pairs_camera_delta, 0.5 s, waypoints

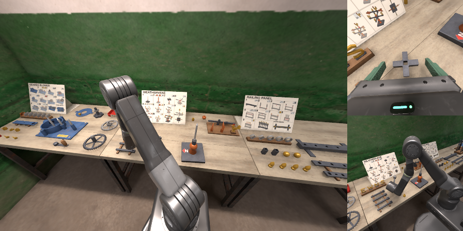R -153 165 886, 54 26 80, 67 45 -59, 110. Base. Head 7 38. Camera 736, 0 -79 -61

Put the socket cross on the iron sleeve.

position x=+13 y=+29 z=+38 rotation rx=-0.3 ry=-0.3 rz=+0.0 grip=+1 | base forward=+0 left=+0 turn_left=+0.0 | head pan=-0.1 tilt=+0.0
